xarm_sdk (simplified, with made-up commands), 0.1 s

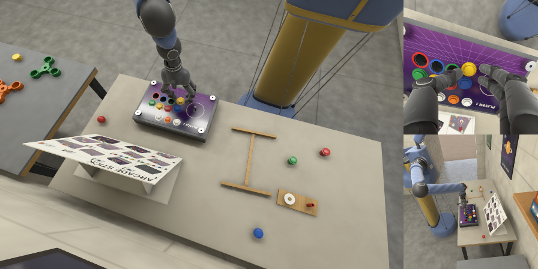R 579 -462 93, -1 1 -100, -30 95 2, 34, tips 0 -29 176, 15 28 178, -15 28 178. Base. Camera 971 -183 765, -36 -17 -92, -40 92 -1
arm.set_servo_cartesian([578.9, -462.4, 93.2, 179.1, -0.5, -162.3])
arm.set_gripper_position(191)
arm.move_thumb(0.0, -29.1, 176.2)
arm.move_index(15.2, 27.7, 177.9)
arm.move_middle(-15.2, 27.8, 178.1)
base.move(0.0, 0.0, 0.0)

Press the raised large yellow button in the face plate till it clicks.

arm.set_servo_cartesian([573.9, -448.4, 97.7, 176.8, -0.6, -162.3])
arm.set_gripper_position(192)
arm.move_thumb(0.0, -29.2, 176.1)
arm.move_index(15.2, 27.3, 177.8)
arm.move_middle(-15.2, 27.4, 178.0)
